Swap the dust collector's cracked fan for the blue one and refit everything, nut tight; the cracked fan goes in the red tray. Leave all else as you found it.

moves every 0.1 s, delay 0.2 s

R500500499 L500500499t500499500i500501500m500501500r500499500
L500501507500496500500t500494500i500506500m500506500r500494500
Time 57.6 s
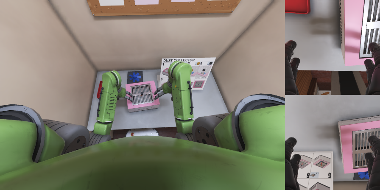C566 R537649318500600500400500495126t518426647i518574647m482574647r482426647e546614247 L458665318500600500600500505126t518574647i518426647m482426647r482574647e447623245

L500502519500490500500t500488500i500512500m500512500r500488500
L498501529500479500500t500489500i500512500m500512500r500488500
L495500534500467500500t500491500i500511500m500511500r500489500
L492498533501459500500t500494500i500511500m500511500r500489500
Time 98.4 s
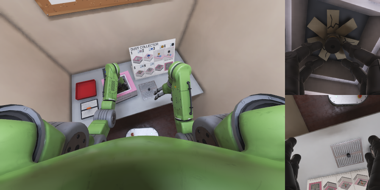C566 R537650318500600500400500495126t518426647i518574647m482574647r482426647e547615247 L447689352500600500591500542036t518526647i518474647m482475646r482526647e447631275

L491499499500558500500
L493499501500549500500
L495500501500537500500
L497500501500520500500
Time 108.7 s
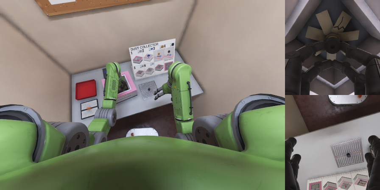C566 R537650318500600500400500495126t518426647i518574647m482574647r482426647e547615246 L450689355500600500521500598021t518518646i518481646m482494641r482506641e448633278

L498499507500440500500
L496499506500440500500
L494499505500440500500
L493499504500439500500
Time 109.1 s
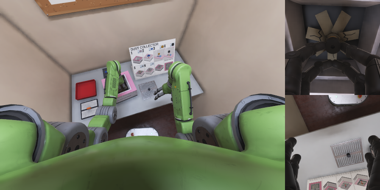C566 R537650317500600500400500495126t518426647i518574647m482574647r482426647e547615246 L449688358500600500440500580021t518519646i518481646m482494641r482506641e448633281

L492499502500439500500
L491499500500439500500
L491499498500440500500
L491499496500439500500
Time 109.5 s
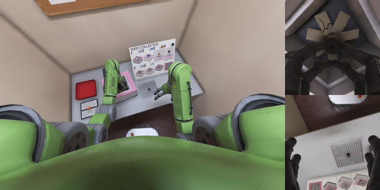C566 R537650317500600500400500495126t518426647i518574647m482574647r482426647e547615246 L446688360500600500400500506021t518519646i518481646m482494641r482506641e447634283

L492499494500439499500
L493499493500439499500
L495499491500440500500
L496499490500440500500
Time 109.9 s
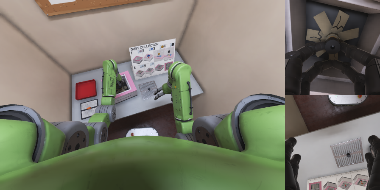C566 R537650317500600500400500495126t518426647i518574647m482574647r482426647e547615246 L442688359500600500431500428022t518519646i518481646m482494641r482506641e446636282

L498499490500440500500
L500499490500442500500
L501499491500451500500
L502499493500463499500
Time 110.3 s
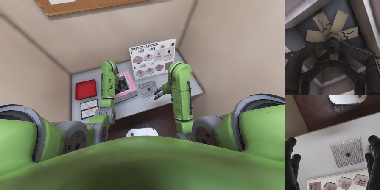C566 R537650318500600500400500495126t518426647i518574647m482574647r482426647e547615246 L441688355499600500508500400022t518518646i518481646m482494641r482506641e446638279

L501499496500480499500
L501499498500493500500
hold
Li499527488
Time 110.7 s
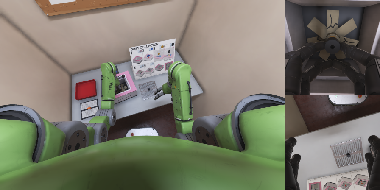C566 R537650318500600500400500495126t518426647i518574647m482574647r482426647e547615246 L441688354500600500542500409021t518518646i518481646m482494641r482506641e446639278

Lt501487495i499521492m500509496r500492496
Lt500495499i500507498m500503499r500497499
L500499499500501500500t500501500i500499500m500499500r500501500
L500499499500504500500t500501500i500499500m500499500r500501500
L500500500500509500500t500502500i500499500m500498500r500502500
L499500502500518500500t500502500i500499500m500498500r500502500
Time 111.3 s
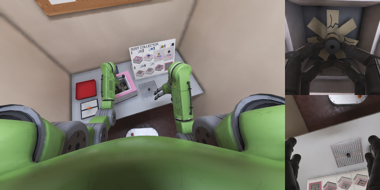C566 R537650318500600500400500495126t518426647i518574647m482574647r482426647e547615246 L441688354500600500539500408026t518520646i518478647m482493642r482507642e446639278

L499499504500528500500t500506500i500495499m500492501r500508501
L500499506500542500500i500494499m500487503r500513503
L501499507500553500500t500503500i500496500m500486504r500514504
L503499507500559500500i500499500m500489503r500511503
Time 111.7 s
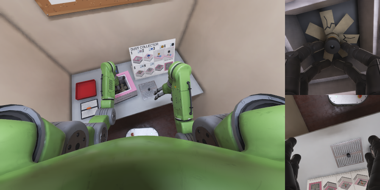C566 R537650318500600500400500495126t518426647i518574647m482574647r482426647e547615246 L441688356500600500501500400034t518525646i518475646m482486643r482514643e445638280

L504499508501560500500
L506499506500560500500i500501500m500496501r500504501
L507499505500560500500
L508499503500560500500
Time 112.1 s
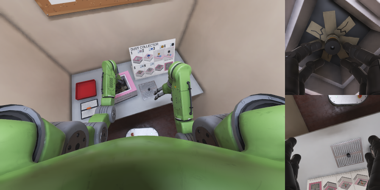C566 R537650318500600500400500495126t518426647i518574647m482574647r482426647e547615246 L443688359500600500426500433036t518526646i518473646m482476646r482524646e446635282

L509499501500560500500t500501500
L509499499500560500500
L509499498500561500500
L508500495500561500500
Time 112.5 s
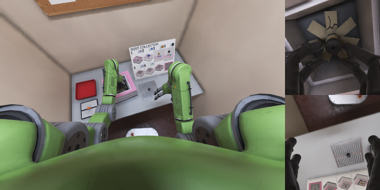C566 R537650318500600500400500495126t518426647i518574647m482574647r482426647e547615246 L446688360500600500401500512036t518526647i518474646m482474647r482526647e447634283

L507500494500560500500
L506500492500560499500
L505499491500560499500
L503499490500560500500
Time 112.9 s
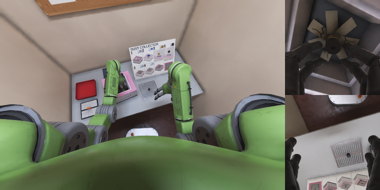C566 R537650318500600500400500495126t518426647i518574647m482574647r482426647e546615246 L449688358500600500445500584037t518526647i518474646m482474647r482526647e448633281

L501499490501560500500
L498499490500560500500
L496500491500560500500
L495500492500560500500
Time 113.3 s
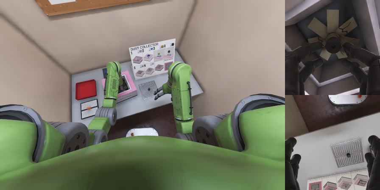C566 R537650318500600500400500495126t518426647i518574647m482574647r482426647e546615246 L450688354500600500527500596037t518526647i518474646m482474647r482526647e448633278

L494500492500561500500
L493499494500561500500
L492499496500561500500
L491499498500560500500
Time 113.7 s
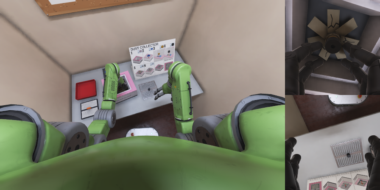C566 R537650318500600500400500495126t518426647i518574647m482574647r482426647e547615246 L447688352500600500591500542037t518526647i518474646m482474647r482526647e447631275

L491499499500558500500
L492499501500549500500
L495500501500536500500
L497500500500520500500
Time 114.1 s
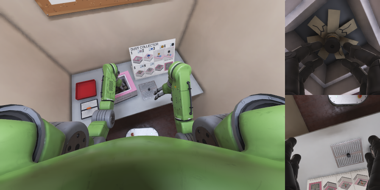C566 R537650318500600500400500495126t518426647i518574647m482574647r482426647e547615247 L444688352500600500593500464037t518526647i518474646m482474647r482526647e446629275

hold
L500499499
hold
Lt500497500i500502500m500503500r500497500
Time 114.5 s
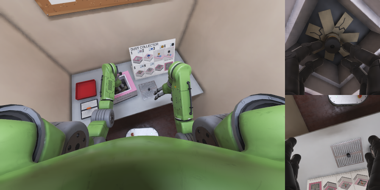C566 R537650318500600500400500495126t518426647i518574647m482574647r482426647e547615246 L443688352500600500585500448037t518526647i518474646m482474647r482526647e446628275

Lt500492500i500508500m500509500r500492500
Lt500488500i500511500m500512500r500488500
L500499499500498500500t500495500i500505500m500501500r500496500
L501499499500496500500t500496498i500508497m500507497r500493497
L501500499500496500500t501489495i500517493m500514493r500486493
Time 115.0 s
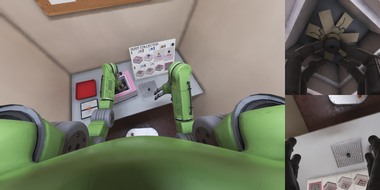C566 R537650318500600500400500495126t518426647i518574647m482574647r482426647e547615247 L443688352500600500586500449025t518519647i518479647m482483647r482517647e446628275

L501500499501494500500t501483492i500526488m500524489r500478489
L502499498501485500500i500525489m500518491r500483492
L504499498500474500500t500481493i500527489m500513495r500487495
L506498498500459500500m500512495
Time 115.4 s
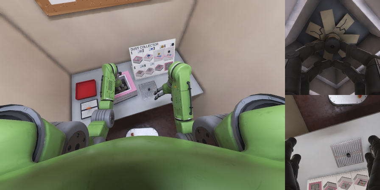C566 R537650318500600500400500495126t518426647i518574647m482574647r482426647e547615246 L444688351500600500591500459022t519518646i518480646m482495641r482506641e446629274

L508498499500448500500
L509499500500443500500m500513494r500488494
L508499502500442500500
L508499503500441500500
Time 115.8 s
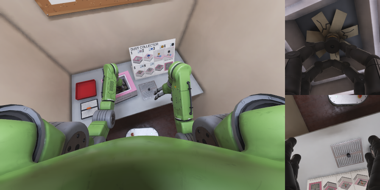C566 R537650318500600500400500495126t518426647i518574647m482574647r482426647e546615246 L447688351500600500597500525022t518518646i518480646m482494642r482505642e447631275

L507499505500441500500
L505499506500441500500
L503499507500441500500
L501498507500441500500
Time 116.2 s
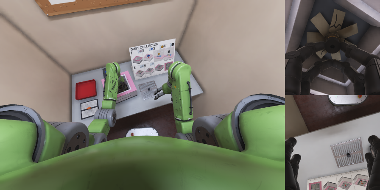C566 R537650318500600500400500495126t518426647i518574647m482574647r482426647e547615246 L449688354500600500546500589022t518518647i518481646m482494642r482505642e448632277

L500498507500441501500
L498499507500441501500
L496499506500441500500
L494498505501441500500
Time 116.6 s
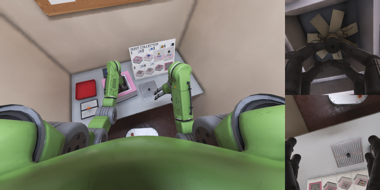C566 R537650317500600500400500495126t518426647i518574647m482574647r482426647e546615246 L450688357500600500464500593022t518519647i518481646m482494642r482505642e448633280

L493498504500441500500
L492498502500441500500
L492498501500441500500
L492498499500441500500
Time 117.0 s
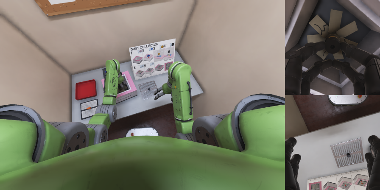C566 R537650317500600500400500495126t518426647i518574647m482574647r482426647e547615246 L447688360500600500407500536022t518519647i518481646m482494642r482505642e447634283

L491498497500441500500
L492498495500441500500
L493498494500441500500
L494498492500441500500
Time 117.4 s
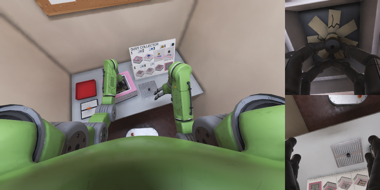C566 R537650317500600500400500495126t518426647i518574647m482574647r482426647e547615246 L443688359500600500411500454022t518518647i518481647m482494642r482505642e446635283

L496498491500441499500
L497498490500441499500
L499498490500443500500
L501498491500452500500
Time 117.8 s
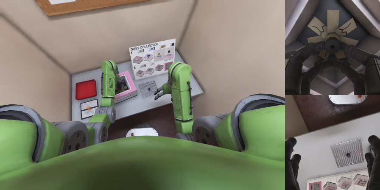C566 R537650317500600500400500495126t518426647i518574647m482574647r482426647e547615246 L441688357500600500475500403022t518518647i518481647m482494642r482505642e446637280

L501499493500465500500
L501500496500481500500
L500500498500493500500
L500499499
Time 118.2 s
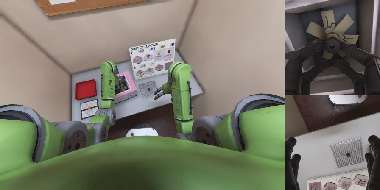C566 R537650318500600500400500495126t518426647i518574647m482574647r482426647e547615246 L441688354500600500527500404022t518518647i518481647m482494642r482505642e445638278

hold
L501498499
L500492499
L500484499
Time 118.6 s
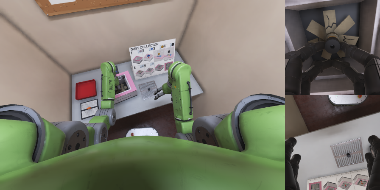C566 R537650318500600500400500495126t518426647i518574647m482574647r482426647e547615246 L441687354500600500528500404022t518518647i518481647m482494642r482505642e445638278

L500475499
L501469499
L502465498499501500500
L504465496499502500500
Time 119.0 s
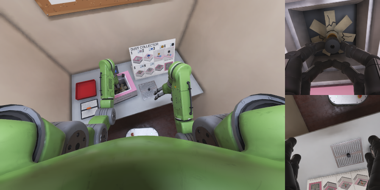C566 R537650318500600500400500495126t518426647i518574647m482574647r482426647e547615246 L441678354500600501528501404022t518518647i518481647m482494642r482505642e445637280

L510472489500506500500
L517481480500511500500
L524490471499518500500
L529496466499523500500
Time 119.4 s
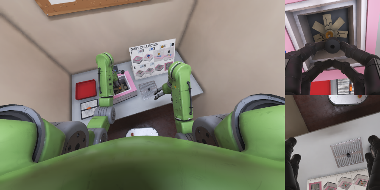C566 R537650318500600500400500495126t518426647i518574647m482574647r482426647e547615246 L445667350500600501520501402022t518518647i518481647m482494642r482505642e447633277

L533499461499529500500
L536501459499534500500
L537505458499536500500
L536510459499534500500
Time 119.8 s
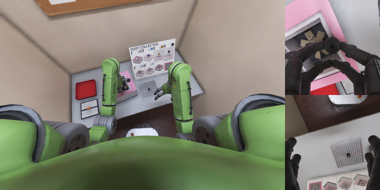C566 R537650318500600500400500495126t518426647i518574647m482574647r482426647e546615247 L458666336499600501480501402022t518518647i518481647m482494642r482505642e449632264

L531521464499528499500t500481491i501526488m500513493
L525532471499521499500i501526488
L519543478499515499500i501526488
L514548483499510500500t500482492i501527488
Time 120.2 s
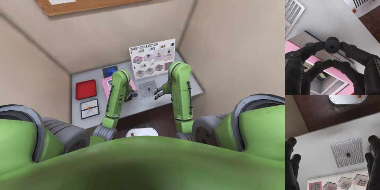C566 R537650318500600500400500495126t518426647i518574647m482574647r482426647e546615247 L471674321500600501443500418022t518518646i518480647m482494642r482505642e449637252

L511548487500507500500i501527488
L508544490500505499500i501527488
L505537493i501527488
L502531496501501499500i501527488
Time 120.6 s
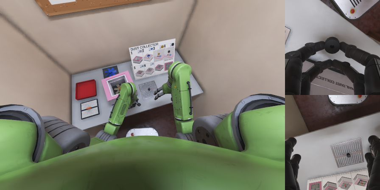C566 R537650318500600500400500495126t518426647i518574647m482574647r482426647e546615247 L476693316499600499434499425022t518518646i518480647m482494642r482505642e447643246

L501524498i501527488
L500517499i501527488
L500508499i502527488
Li502527488
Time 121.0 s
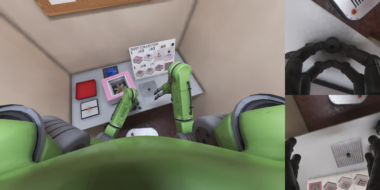C566 R537650318500600500400500495126t518426647i518574647m482574647r482426647e546615247 L477704315500600500433500426022t518518646i518480647m482494642r482505642e446645244

Li502526488
Li502526488
Lt500486494i501520492m500510495r500491495
Lt500495499i500507498m500503499r500497499
Lt500501500i500500501m500499500r500501500
Lt500501500i500499500r500501500
Lt500502500i500499500m500498500r500501500
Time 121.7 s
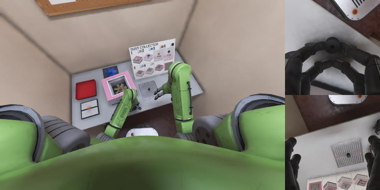C566 R537650318500600500400500495126t518426647i518574647m482574647r482426647e546615247 L477704315500600500433501425023t518519647i518480647m482494643r482506642e446645244

Lt500502500i500498500m500498500r500502500
Lt500506500i500494500m500492501r500508501
Lt500509500i500491500m500486502r500514502
Lt500509500i500491500m500486503r500514503
Lt500507500i500492500m500489502r500511502
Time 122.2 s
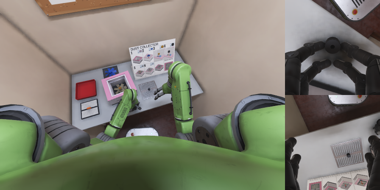C566 R537650318500600500400500495126t518426647i518574647m482574647r482426647e546615247 L477704315500600500433500425032t518524646i518476646m482486644r482514644e446645244

L499499499i500494501m500494502r500507502
L499491499t501501500i500499500m500496501
L500481500t500497500i500505500m500504500r500496500
L500470501t500489498i500517496m500515496r500485496
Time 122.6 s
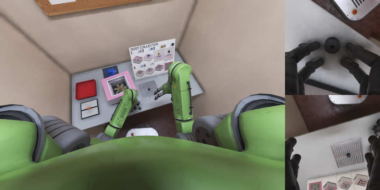C566 R537650318500600500400500495126t518426647i518574647m482574647r482426647e546615247 L477703315500600500433500425046t518531646i518469646m482475646r482525646e446644244

L498463502t500483495i500525492m500524491r500476491
L494457506499502500500t500499501i500499501m500494501r500506501
L491452512499503500500
L487451519499504500500
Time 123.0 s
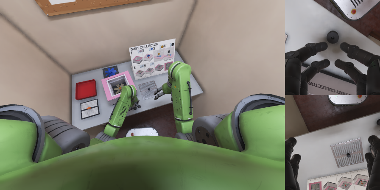C566 R537650318500600500400500495126t518426647i518574647m482574647r482426647e546615247 L476689316500600501433501426014t518518643i518488642m482491641r482509641e447643246

L483453524500505501500
L477462531500508501500t500501500
L472472538500510501500
L468485542500512501500
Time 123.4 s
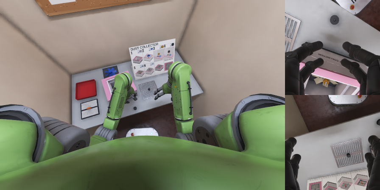C566 R537650318500600500400500495126t518426647i518574647m482574647r482426647e546615247 L469670326500600500427501432035t518525647i518474647m482474646r482526646e450635256

L467494544500514500500
L467499544500514500500
L469500542501513501500
L473501536501510501500
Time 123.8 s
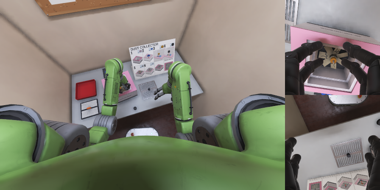C566 R537650318500600500400500495126t518426647i518574647m482574647r482426647e546615247 L455666344501600499416500446036t518526647i518474647m482474646r482526646e449629272

L477502530501508500500
L481503524501506500500
L486503519502504501500
L492502510
